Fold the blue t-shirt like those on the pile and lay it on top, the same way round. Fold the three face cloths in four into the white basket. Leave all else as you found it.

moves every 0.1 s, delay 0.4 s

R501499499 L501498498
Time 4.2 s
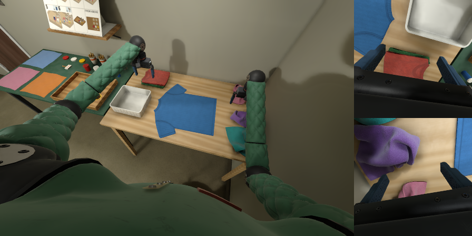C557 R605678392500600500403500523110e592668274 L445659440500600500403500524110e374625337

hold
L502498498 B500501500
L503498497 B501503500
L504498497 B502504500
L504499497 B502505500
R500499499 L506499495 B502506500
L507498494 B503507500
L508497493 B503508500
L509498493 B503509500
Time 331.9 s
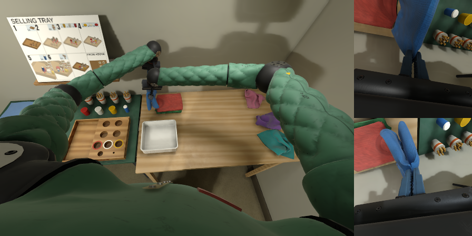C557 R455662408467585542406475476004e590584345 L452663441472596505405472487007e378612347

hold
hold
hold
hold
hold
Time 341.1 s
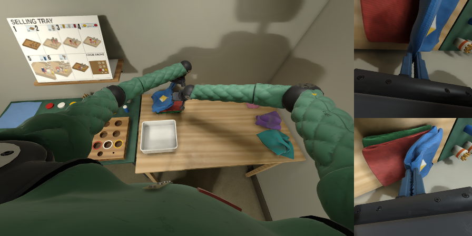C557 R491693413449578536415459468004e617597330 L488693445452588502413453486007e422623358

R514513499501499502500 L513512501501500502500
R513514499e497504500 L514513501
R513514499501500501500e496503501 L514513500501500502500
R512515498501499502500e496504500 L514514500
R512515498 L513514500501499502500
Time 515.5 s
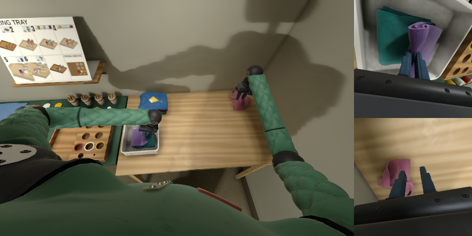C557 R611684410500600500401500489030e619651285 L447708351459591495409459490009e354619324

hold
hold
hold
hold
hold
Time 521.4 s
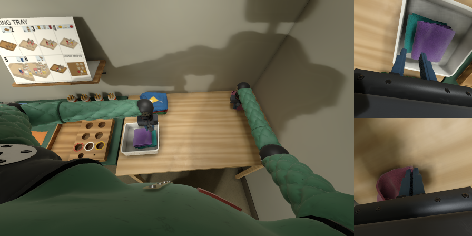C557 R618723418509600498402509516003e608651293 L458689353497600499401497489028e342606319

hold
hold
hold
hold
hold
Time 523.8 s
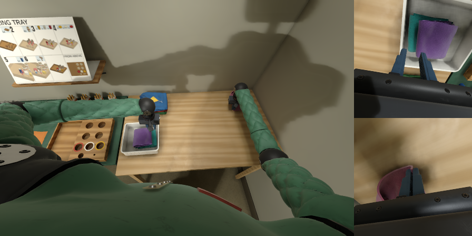C557 R611721414511599498402511515002e607655288 L462686353497600500400497505028e344607322

R475498489500500499500 L509494500500513500500
R475498489 L509495500500513500500
R476498489e492503500 L509496499500512500500
R477500487 L509497498500512501500
R477499486 L509498499501513501500e509500511
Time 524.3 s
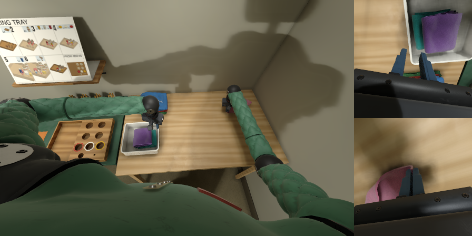C557 R597721409512599499402512515002e602660283 L467683353497600501404497529028e347607326

R477499486 L508499500501512500500e508499510
R477499486500499500500 L508499499501512500500
R477499485 L508498499501513501500
R477498483500499500500 L508498499501513501500
R478499482 L508499499500512500500
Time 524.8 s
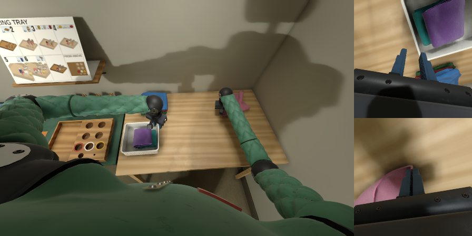C557 R584721402512599499402512515002e599664278 L471682354497600502414496551028e351607330

R480499483500499500500 L507499498500512500500
R480500482 L507499499501513501500
R481499481499499500500 L508499499501513501500
R482499479499498500500 L508499498501513500500
R484499479500497500500 L507499498501512500500
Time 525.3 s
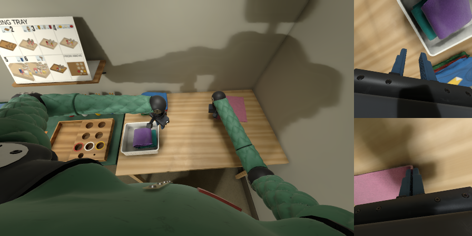C557 R571720394513599499402513513002e595669271 L475682353497600504429495570028e354607333

R485499479500497500500 L506500498500512501500
R485499477500497500500 L507500499500512501500
R486499475500496500500 L507500499501513500500
R488499475500496500500 L506499498501513500500
R489499475500497500500 L506500498501512500500e506495508
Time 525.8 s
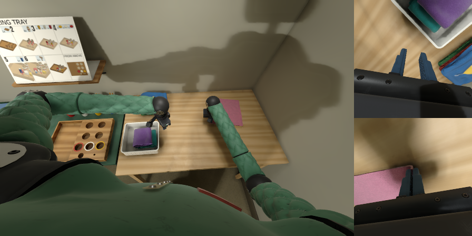C557 R561721383513599499401513509002e593672263 L479682353498600506448494585028e357607336

R491499475500497501500 L507500498501512501500e507496509
R492500474500496501500 L506500498500513501500
R494500473499495500500 L506501498500513500500
R496499476499495500500 L504501498501511500500
R496500477500496500500 L504501498501510501500
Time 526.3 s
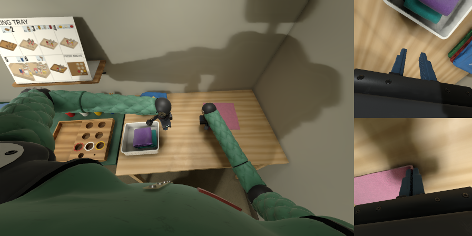C557 R554721370513599500401513503002e594676253 L482683353499600508470492595028e360606340

R498500482500497500500 L504500498500508501500
R500500487500498500500 L503500499500505500500
R500500493 L501500499500503500500
hold
R500498499 L501498499
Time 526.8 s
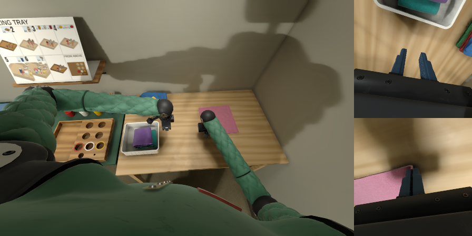C557 R552721358513599501401513495002e597677243 L484684353499600508490492599028e362606342

hold
hold
hold
hold
L501499498
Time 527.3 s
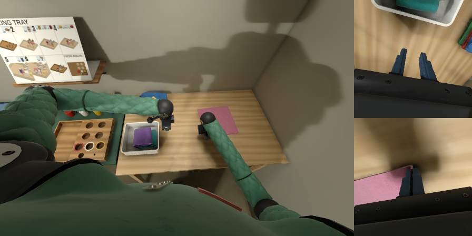C557 R551721357513599501401513495002e597677241 L485684353499600508493492599028e362606342

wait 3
L502498503501503500500
L504498508501506500500
L506499513500510500500
L507500516500513500500
L510500519500515500500
L512500521500516500500
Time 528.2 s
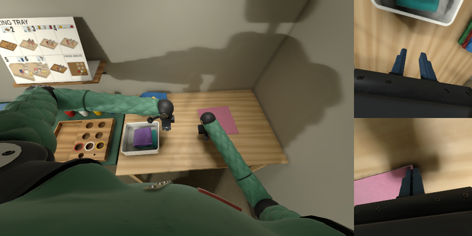C557 R551721357513599501401513495002e597677242 L485684354500600509496491599028e363605343

L512501520500516500500
L514501520501515500500
L515501520501515500500
L516502520500516500500e518495515
L517503521500516500500
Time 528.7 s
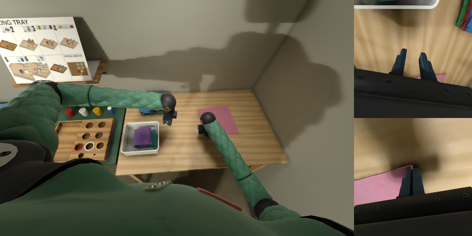C557 R551721357513599501401513495002e597677241 L490685365502600508522492597028e368603348

L518503521500516500500
L519503520500516500500
L519503519500516500500
L520504520501516500500
L520504520501516500500
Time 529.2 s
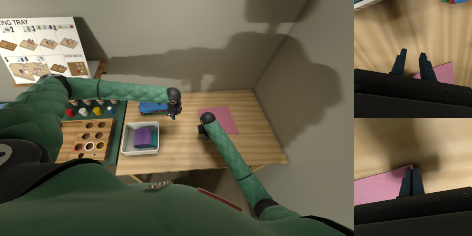C557 R551721356513599501401513495002e597677241 L498687377505600507551491586028e377601355

L522506519500515500500
L524508520500515500500
L526510520501516500500e532502513
L528512520501516500500e534503512
L530515520500515500500e538506511
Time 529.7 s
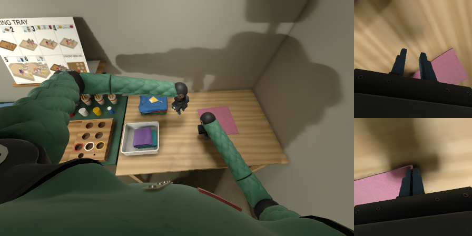C557 R551721356513599501401513495002e597677241 L509690388506600506574492566028e389601361

L530516520500515500500e540508509
L532517520501516499500e544508509
L533518519501516499500
L531518518501514500500
L527515516501512500500
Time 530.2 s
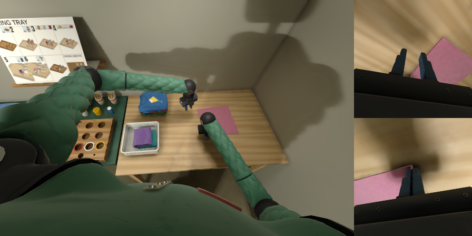C557 R551721356513599501401513495002e597677241 L524698400508600503591492542028e406603367

L522511512501510500500
L516508508500507500500
L508504504
hold
L499498499
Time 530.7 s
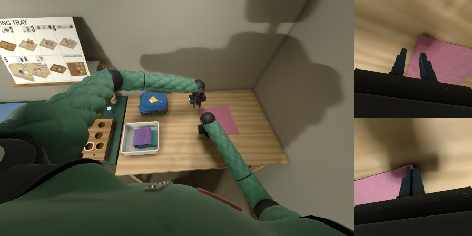C557 R551721356513599501401513495002e596677241 L540708410509600501598491515028e426606369

hold
hold
hold
hold
L499498499
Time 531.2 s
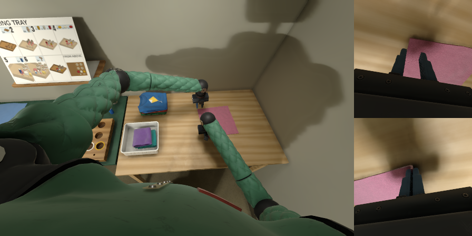C557 R551721356513599501401513495002e596677241 L543710412509600501599491511028e429607369

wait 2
L499499499
hold
L500500499
L500503499
L499507499
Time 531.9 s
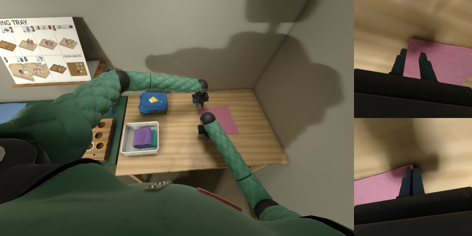C557 R551721356513599501401513495002e596677241 L543710412509600501599491511028e429607369

L499511500
L499514500
L500515499
L500514499
L500513499
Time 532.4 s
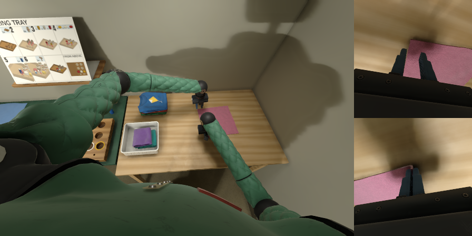C557 R551721356513599501401513495002e596677241 L543714412509600501599491511028e430609368

L500511499
L500508499
L500504499501500500496
L501501499
L501499499500500500493
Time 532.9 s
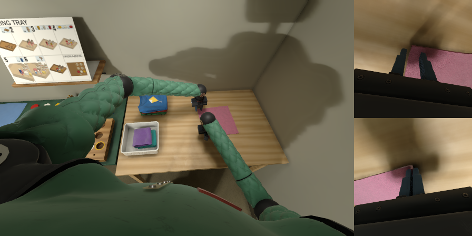C557 R551721356513599501401513495002e596677241 L543722412509600500599491511028e433613366

L502499500
L502499500500500500494
L502499499
L502499499500500500496
L502499499
